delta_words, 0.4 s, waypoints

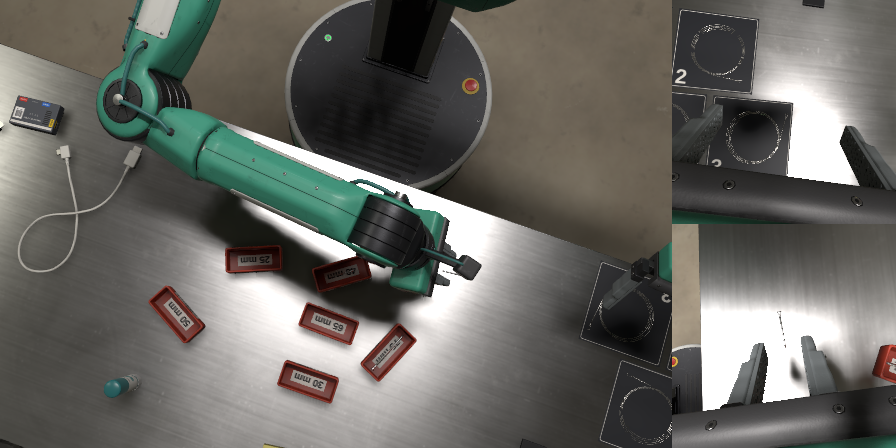R 170 887 77, 51 85 -14, -26 0 -96, 32. L 440 817 3, -21 87 -45, -92 -1 40, 110. Camera 968, 1 99 16, 100 -1 0

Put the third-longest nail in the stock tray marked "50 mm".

R right 35 down 67 near 6 ccw 1 L up 1
